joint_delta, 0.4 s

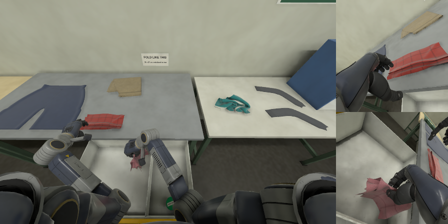R joints -76 30 45 73 11 -75 -60, 339 197 825, 0 0 -100, 0 100 0, 1, tips 16 40 123, 21 57 125, 4 55 125, -13 50 122, -28 52 109. L joints 5 7 48 110 -154 66 145, 429 462 943, 32 12 -94, -89 -32 -34, 69, tips 15 -5 124, 21 -89 125, 4 -89 125, -13 -90 121, -27 -92 108. Torso joints 637. Base. Head 0 50. Camera 110 2 1494, 64 0 -77, 0 -100 0

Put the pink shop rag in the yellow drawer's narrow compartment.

R502495500491505513495499t502521491i500486495m500493497r500499500l500500500 L500500500500500500500501t500500500i500500500m500500500r500501500l500500500 B500500500
